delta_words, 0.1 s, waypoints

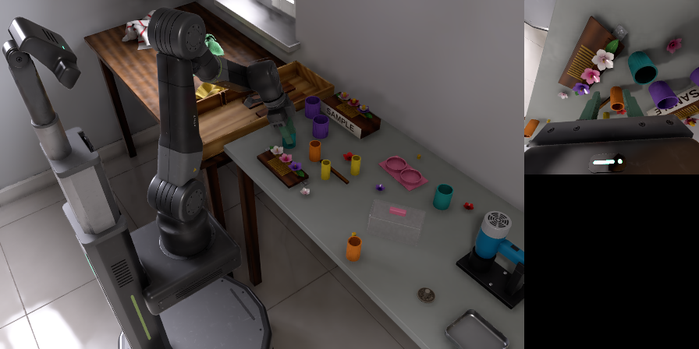R 41 972 1205, 33 94 -7, 22 0 98, 41. Base. Camera 1068, -3 69 73, 100 5 0

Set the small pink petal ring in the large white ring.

R right 20 away 50 ccw 6 B500500500
